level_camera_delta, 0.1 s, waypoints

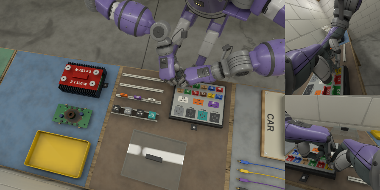R 80 773 365, 47 87 -17, -31 -2 -95, 0, tips 15 38 124, 17 54 126, 6 45 63, -10 44 56. L 97 763 362, -35 94 5, 93 34 12, 0, tips 21 -44 81, 18 -48 125, 6 -43 74, -10 -40 66. Base. Camera 827, -9 92 38, 100 9 0

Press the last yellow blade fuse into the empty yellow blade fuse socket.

R500503500t501509497i500491496m500500500r500500500 L500509501501499500500t500500500i500502500m500500499r500500501 B500500500
